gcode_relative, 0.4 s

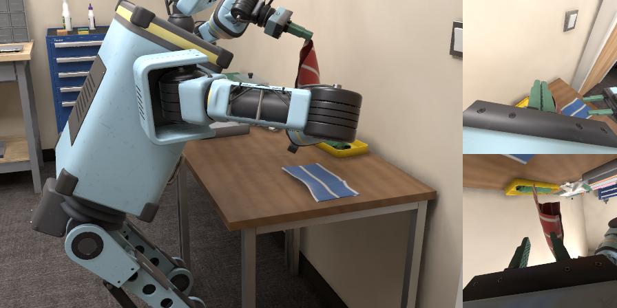R 469 -50 988, 57 80 -17, -82 58 1, 40. L 533 118 1174, 77 -51 -38, -62 -74 -27, 2. Base. Camera -175 -1351 1381, 28 90 -34, 95 -31 -1

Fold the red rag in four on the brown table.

T2 G91 G1 X-0.6 Y1.2 Z-0.7 A-8.2 B1.7 C1.0 S1.7
